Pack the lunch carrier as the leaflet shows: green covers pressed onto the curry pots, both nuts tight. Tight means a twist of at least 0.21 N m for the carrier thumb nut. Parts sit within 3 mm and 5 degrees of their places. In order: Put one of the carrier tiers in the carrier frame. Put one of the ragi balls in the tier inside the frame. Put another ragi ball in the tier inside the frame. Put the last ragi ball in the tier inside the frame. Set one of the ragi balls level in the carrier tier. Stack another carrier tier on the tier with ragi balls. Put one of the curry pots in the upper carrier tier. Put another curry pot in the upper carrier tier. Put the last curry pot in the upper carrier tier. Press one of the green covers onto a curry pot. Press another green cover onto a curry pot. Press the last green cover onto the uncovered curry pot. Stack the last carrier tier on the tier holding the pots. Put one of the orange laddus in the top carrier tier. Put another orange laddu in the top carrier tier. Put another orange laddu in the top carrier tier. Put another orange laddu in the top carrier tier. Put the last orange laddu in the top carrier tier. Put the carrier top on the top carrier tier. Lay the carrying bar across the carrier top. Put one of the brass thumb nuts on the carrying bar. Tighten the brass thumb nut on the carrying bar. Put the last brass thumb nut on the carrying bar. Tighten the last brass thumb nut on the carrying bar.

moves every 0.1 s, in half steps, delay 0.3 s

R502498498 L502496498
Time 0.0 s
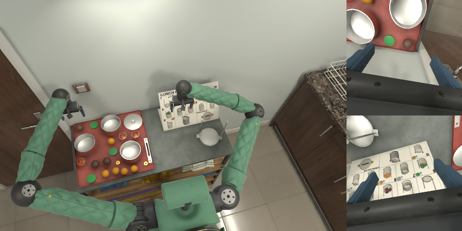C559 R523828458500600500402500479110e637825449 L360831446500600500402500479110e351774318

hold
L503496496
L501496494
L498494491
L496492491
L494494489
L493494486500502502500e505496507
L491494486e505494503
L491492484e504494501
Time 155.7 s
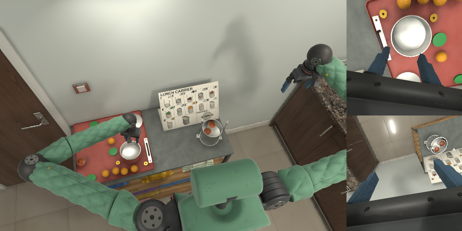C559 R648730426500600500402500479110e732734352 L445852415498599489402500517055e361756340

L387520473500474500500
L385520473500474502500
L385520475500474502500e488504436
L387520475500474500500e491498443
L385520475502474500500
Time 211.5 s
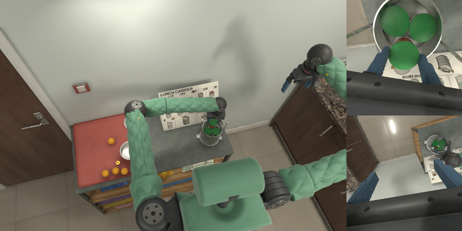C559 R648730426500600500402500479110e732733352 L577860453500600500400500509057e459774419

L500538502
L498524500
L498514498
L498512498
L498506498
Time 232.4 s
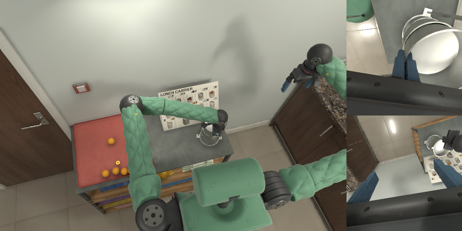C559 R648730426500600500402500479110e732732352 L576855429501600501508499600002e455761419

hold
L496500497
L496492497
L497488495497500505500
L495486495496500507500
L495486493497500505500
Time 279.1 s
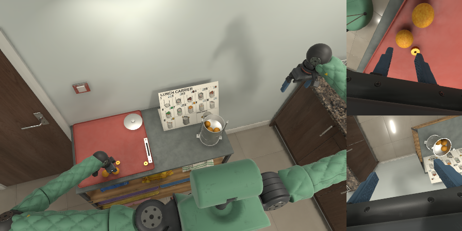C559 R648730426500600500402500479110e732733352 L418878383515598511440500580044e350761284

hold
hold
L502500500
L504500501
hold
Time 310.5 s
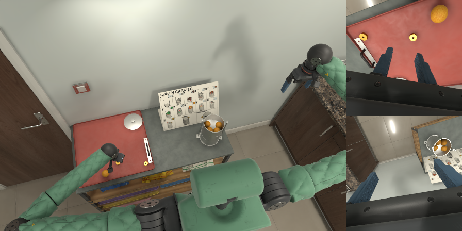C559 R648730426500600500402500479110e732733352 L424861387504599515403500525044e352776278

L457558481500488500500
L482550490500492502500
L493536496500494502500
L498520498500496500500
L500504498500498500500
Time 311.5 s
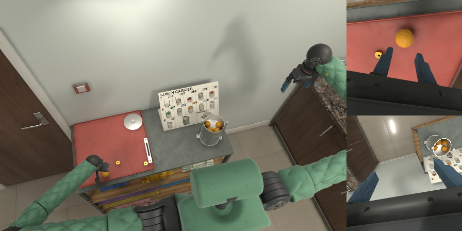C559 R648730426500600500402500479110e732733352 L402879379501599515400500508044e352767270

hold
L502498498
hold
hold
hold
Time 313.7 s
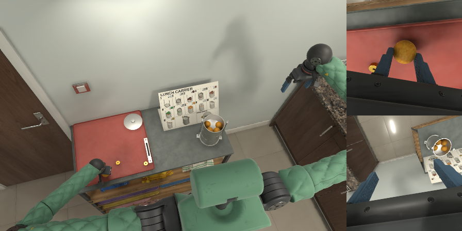C559 R648730426500600500402500479110e732733352 L403893379501599514400500508041e353776273

L500476498
L502460500
L506444501
L523436509
L546438517
L572444529e501534535
L588448538e504556550
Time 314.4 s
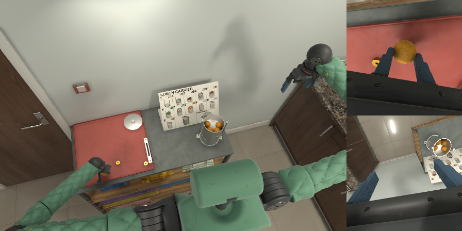C559 R648730426500600500402500479110e732733352 L403886380501599514400500508041e352772272

L597452544e508570563
L600456540
L600454540
L604452541
L600452540
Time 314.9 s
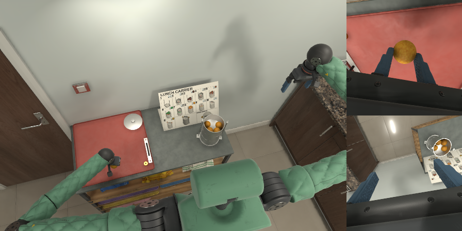C559 R648730426500600500402500479110e732733352 L422872388501599514400500508041e353780280

L598452542
L600454542
L602454543e546568615
L600454540e550560616
L600452540e558554620
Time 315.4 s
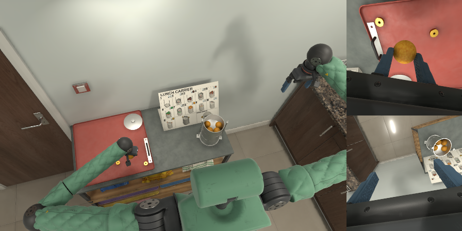C559 R648730426500600500402500479110e732733352 L447860399501599514400500508041e359800300

L602452541
L600452542
L598454540
L598454540
L598454540e574498623
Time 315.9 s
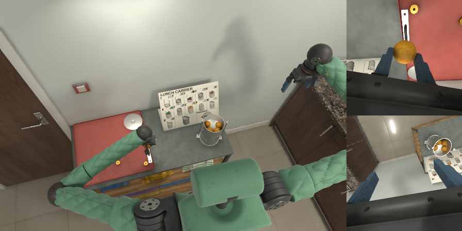C559 R648730426500600500402500479110e732733352 L471850409501599514400500508041e372815330

L598456542e558452630
L600456542e551416634
L602458543e563420627
L602460541e571432614
L604464541500502498500e581442606
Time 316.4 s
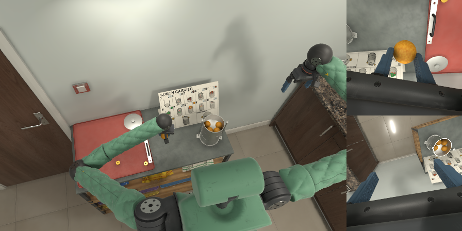C559 R648730426500600500402500479110e732733352 L497839420501599514400500508041e390816360

L602466543e590462593
L602468543e600482581
L604474541e599468579
L606476543e599448579
L606480543e602454571
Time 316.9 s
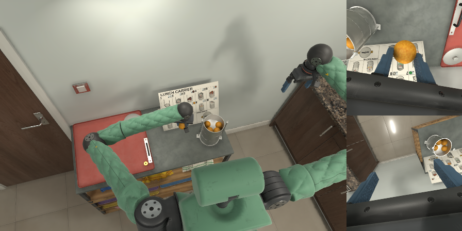C559 R648730426500600500402500479110e732733352 L527829434501599515400500508041e408799389

L604482543
L608488544
L608492544
L592508539
L572530529
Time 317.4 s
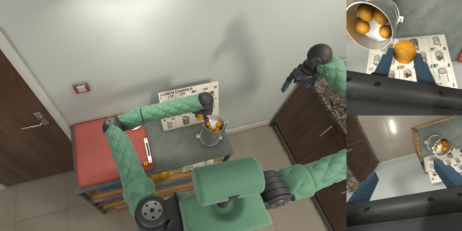C559 R648730426500600500402500479110e732732352 L554824445501599514400500508041e432790407

L547550520
L525562509e536526501
L509560504
L502550500
L500530498
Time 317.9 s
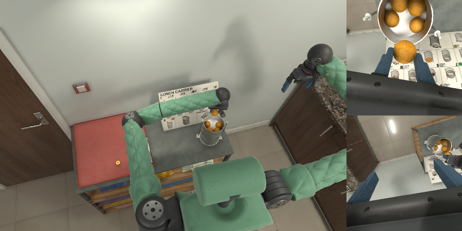C559 R649730426500600500402500479110e732732352 L576829455501599514400500508041e454793414

L498510498
hold
hold
hold
hold
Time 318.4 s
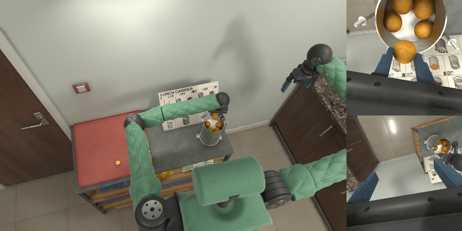C559 R648730426500600500402500479110e732732352 L578840456502599515400500509041e456797413

hold
L495496495
hold
hold
L499496496
hold
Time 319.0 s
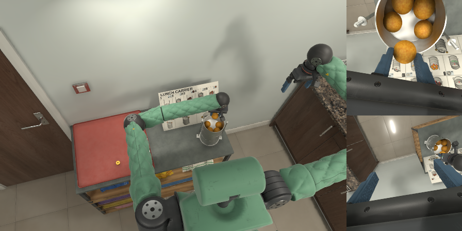C559 R648730426500600500402500479110e732732352 L577840456502599515400500508041e455797412

L499500496
L498518498
L498540498500498500500
L498558498
L498564500
L498552500
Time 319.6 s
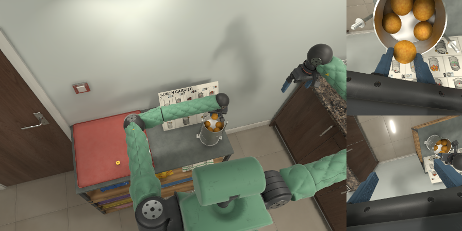C559 R648730426500600500402500479110e732732352 L577843455501599515400500508041e455798412

L498540500
L500524500e514508501
L498514498
L498504498
L498500498
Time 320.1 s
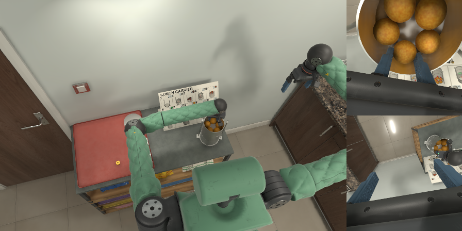C559 R648730426500600500402500479110e732732352 L577857456501599514400500508041e456806409

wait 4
L501498496
hold
hold
hold
L498498498500500500503
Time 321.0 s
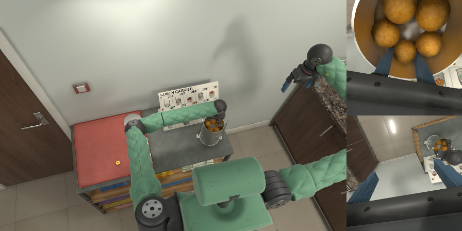C559 R648730426500600500402500479110e732732352 L577858456501599515400500508041e456806409

hold
hold
hold
hold
hold
hold
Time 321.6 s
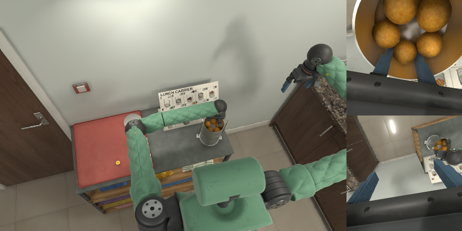C559 R648730426500600500402500479110e732732352 L578859456501599514400500508044e456806409

L498488498
L498474498
L496456497
L492438498
L480414500
L465400503e479450512
L438412506
L413438509498500502500
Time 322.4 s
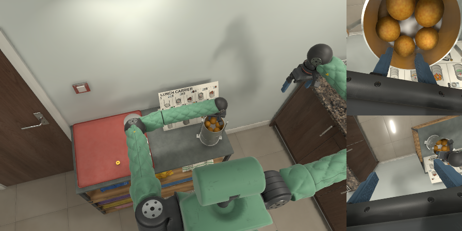C559 R648730426500600500402500479110e732732352 L577851456501599515400500508044e455803411

L394472511
L385490514496500499500
L381502515496498499500e417496467
L383504513e421492466
L383506514498500502500
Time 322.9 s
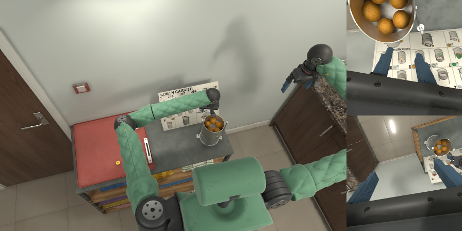C559 R648730426500600500402500479110e732732352 L560833458501599514400500508044e441794409

L385510514496500501500
L383512514496500501500
L383514514
L383516514498500502500e437494457
L385516514496498501500e443492458
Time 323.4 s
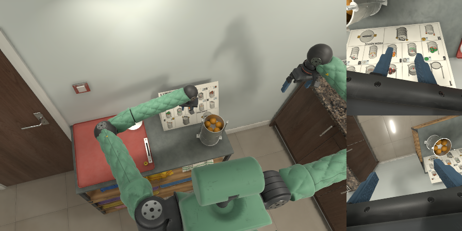C559 R648730426500600500402500479110e732733352 L533835462501599511400500507044e418793398

L383516515e445494457
L383520514496500499500e451498458
L381522513e454502456
L385520514498500502500e461500462
L383522514498498502500e463498462
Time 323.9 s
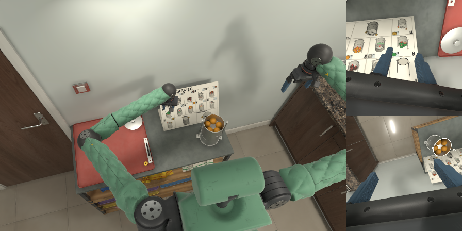C559 R648730426500600500402500479110e732733352 L503839467500600508400500507044e400791385

L387524514e468498465
L387528514496498499500e472498468
L389534513
L394548512498500502500
L404566510498500502500
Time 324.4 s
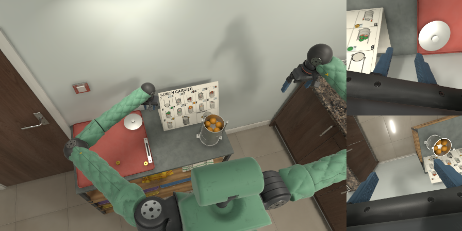C559 R648730426500600500402500479110e732733352 L470847471500600505400500506044e387790373

L423584507498500502500
L440594506498500502500
L463592503498500500500e517534505
L480576500498500500500e518526510
L490556498
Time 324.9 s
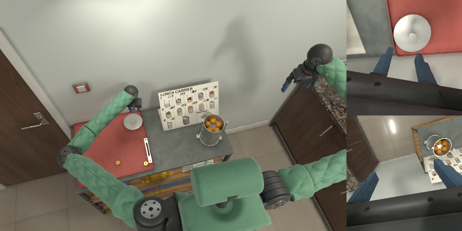C559 R648730426500600500402500479110e733733352 L446861475500600502400500506044e381793365

L496538497
L498518498
hold
L498498498
hold
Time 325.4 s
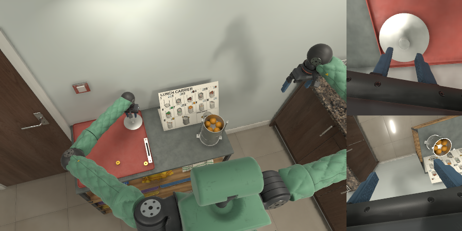C559 R648730426500600500402500479110e733733352 L440880476500600500400500506044e383800364

hold
hold
L500520498500500500503
L501544496
L501558496
L498554498
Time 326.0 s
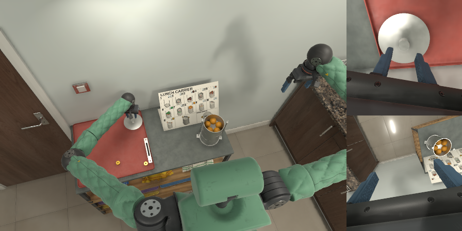C559 R648730426500600500402500479110e733733352 L440881476500600500400500506044e384800364

L498540498500500500503
L498526498500500500503
L498512498500500500495
hold
hold
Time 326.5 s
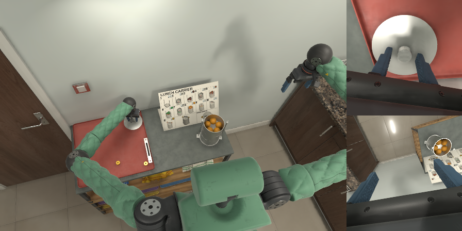C559 R648730426500600500402500479110e733733352 L440894475500600500400500506047e387806364

L498496498
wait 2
L498498498500500500460
L498498498502500500460
L498496498502500500460
L498496498500500500490
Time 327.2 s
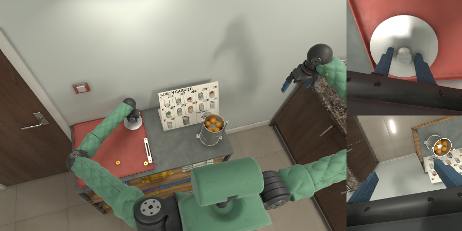C559 R648730426500600500402500479110e733733352 L440895475500600500400500506042e387807365

L498490498500500500490
L500476498500500500490
L498456498e498480510
L498436498
L498416498
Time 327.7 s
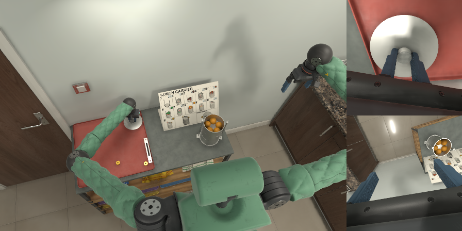C559 R648730426500600500402500479110e733733352 L440895475500600500400500506027e387807364

L501400496
L503386496e490458510
L507382495e491456513
L518386493e496458518
L530390492e502464521
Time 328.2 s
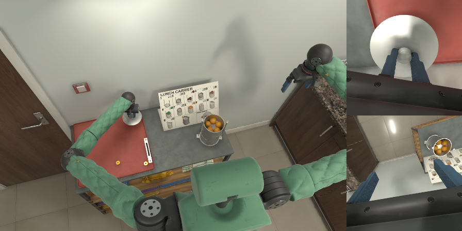C559 R648730426500600500402500479110e733733352 L440875475500600500400500506027e383799364

L541394490e507468524
L554400486e513472529
L571410481e520478534
L584426478e527484540
L592440478e532490543
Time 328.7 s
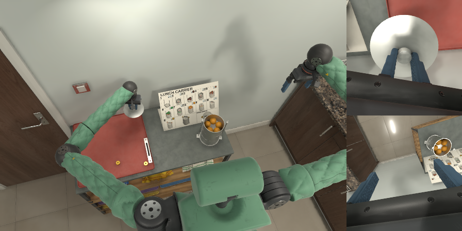C559 R648730426500600500402500479110e733733352 L446850474500600500400500506027e380788365

L599452475e539496549
L605468474e543502549
L609478473500502498500
L609488473
L609492473
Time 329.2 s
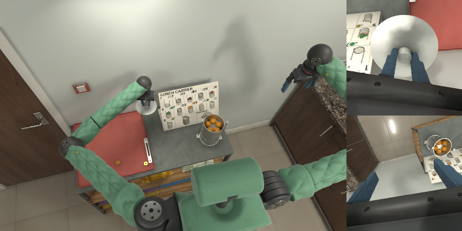C559 R648730426500600500402500479110e733733352 L471832469499600500400499506027e385784373

L612494471
L610496471e566508556
L607498472
L609496473
L610498471
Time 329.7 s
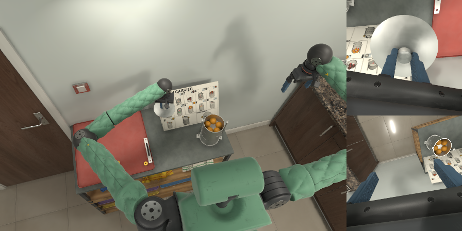C559 R648730426500600500402500479110e732733352 L500830462500600500400500507027e397786385

L610496471500502500500
L607496472
L607496472e586508548
L609498473e591506547
L609496473e593508543
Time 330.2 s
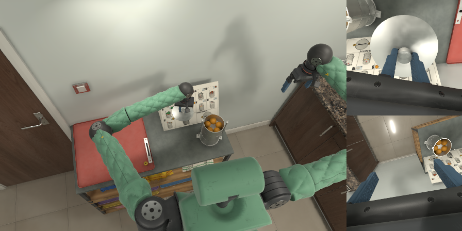C559 R648730426500600500402500479110e732733352 L526830456500600500400500507027e414789397

L607496472e596510539
L610496471e601510536
L603496474e596508531
L586496478e583506525
L565496482e566502519
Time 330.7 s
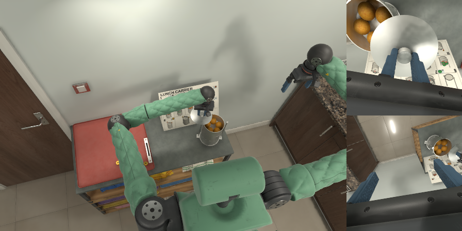C559 R648730426500600500402500479110e732732352 L554830450499600500400499508027e436791408

L545496487e551506512
L527496489e535506507
L509496494e522502504
hold
hold
